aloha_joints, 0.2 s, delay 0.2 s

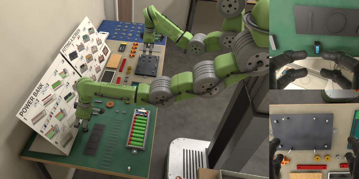R joints 21 -17 63 69 113 156 2, 447 -335 138, 0 0 -100, 0 100 0, 126, tips 18 -74 147, 18 74 147, -18 74 147, -18 -74 147. L joints 0 40 8 44 150 97 60, 697 203 56, 20 0 -98, 0 100 0, 23, tips 19 19 131, 18 -19 131, -18 -19 131, -18 19 131. Torso joints 757. Base. Camera 359 792 899, 11 -71 -69, -99 -16 1
[0.008, 0.705, 0.133, 0.776, 2.622, 1.698, 1.050, 0.18, 0.019, 0.019, 0.131, 0.018, -0.019, 0.131, -0.018, -0.019, 0.131, -0.018, 0.019, 0.131, 0.360, -0.292, 1.102, 1.212, 1.973, 2.722, 0.043, 1.00, 0.018, -0.074, 0.147, 0.018, 0.074, 0.147, -0.018, 0.074, 0.147, -0.018, -0.074, 0.147, 0.757, 0.000, 0.000, 0.000]

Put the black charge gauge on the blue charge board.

[0.019, 0.789, 0.080, 0.697, 2.661, 1.609, 1.077, 0.18, 0.019, 0.019, 0.131, 0.018, -0.020, 0.131, -0.018, -0.018, 0.131, -0.018, 0.019, 0.130, 0.360, -0.292, 1.103, 1.211, 1.973, 2.722, 0.043, 1.00, 0.018, -0.074, 0.147, 0.018, 0.074, 0.147, -0.018, 0.074, 0.147, -0.018, -0.074, 0.147, 0.757, 0.000, 0.000, 0.000]
